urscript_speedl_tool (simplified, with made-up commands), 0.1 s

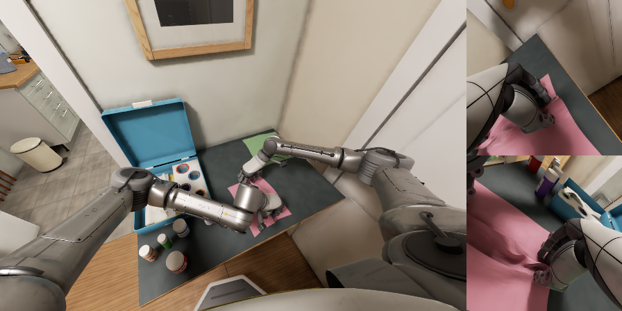R 83 643 436, -1 100 0, -91 -1 -41, 26, tips 15 30 134, 25 72 135, 6 72 135, -11 71 131. L 154 643 274, 1 100 0, -91 1 -41, 20, tips 16 -32 134, 25 -69 135, 7 -69 135, -11 -69 131. Base. Head -12 46. Camera 662, 0 72 69, 100 0 0

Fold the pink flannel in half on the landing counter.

right: speedl(in_tool([0.000, 0.000, 0.000, 0.00, 0.00, 0.00]), a=5)
right: rq_move(191)
right: set_thumb([0.008, 0.025, -0.002])
right: set_index([0.000, -0.011, 0.000])
right: set_middle([0.000, -0.011, 0.000])
right: set_ring([0.000, -0.017, 0.000])
left: speedl(in_tool([0.000, 0.000, 0.000, 0.00, 0.00, 0.00]), a=5)
left: rq_move(208)
left: set_thumb([0.002, -0.019, -0.003])
left: set_index([0.001, 0.012, -0.004])
left: set_middle([0.000, 0.000, 0.000])
left: set_ring([0.000, 0.000, 0.000])
set_base([0.000, 0.000, 0.00])
set_head([0.00, 0.00])
